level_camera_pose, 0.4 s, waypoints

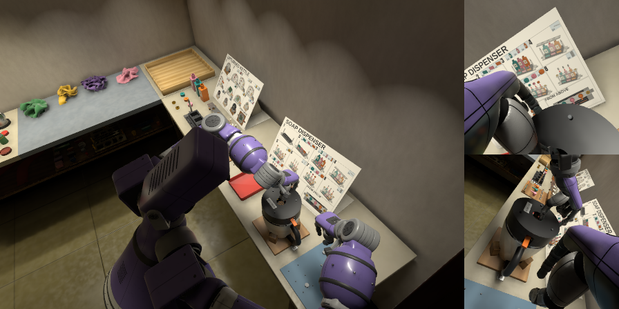R 199 890 419, 0 100 0, -32 0 95, 8, tips 15 31 124, 15 63 125, 7 43 74, -10 40 66. L 121 935 629, 0 100 -1, -72 -1 -69, 34, tips 15 -12 125, 15 -79 125, 7 -45 63, -10 -43 55. Base. Camera 1151, -8 74 67, 99 11 0
R550723355500600500468500595008t500500500i500500500m500500500r500500500 L530734407500600499428499431034t500500500i500500500m500500500r500500500 B500500500

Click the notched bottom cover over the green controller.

R550723355500600500467500594007r500500499 L530736407500600500429500430019t500489499i501511499 B499500500
